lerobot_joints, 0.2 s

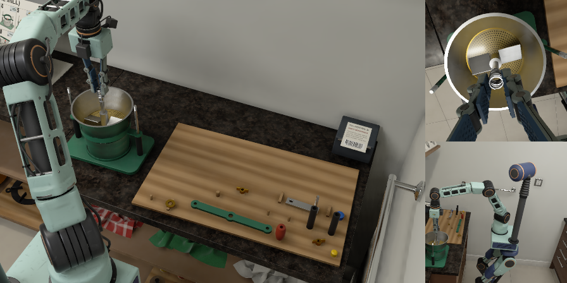R joints -51 33 -39 77 20 77 10, 520 237 1073, 0 -1 -100, 4 -100 1, 19. Torso joints 337. Base. Camera -432 -477 2013, 66 25 -71, 38 -92 2
{"j1.pos": -51.2, "j2.pos": 32.7, "j3.pos": -38.9, "j4.pos": 77.1, "j5.pos": 19.6, "j6.pos": 77.5, "j7.pos": 10.3, "grip.pos": 14, "t1.pos": 336.7, "forward.pos": 0.0, "left.pos": 0.0, "turn_left.pos": 0.0}

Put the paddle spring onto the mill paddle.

{"j1.pos": -51.2, "j2.pos": 32.9, "j3.pos": -38.8, "j4.pos": 77.7, "j5.pos": 19.7, "j6.pos": 76.8, "j7.pos": 10.2, "grip.pos": 0, "t1.pos": 336.7, "forward.pos": 0.0, "left.pos": -0.1, "turn_left.pos": 0.0}
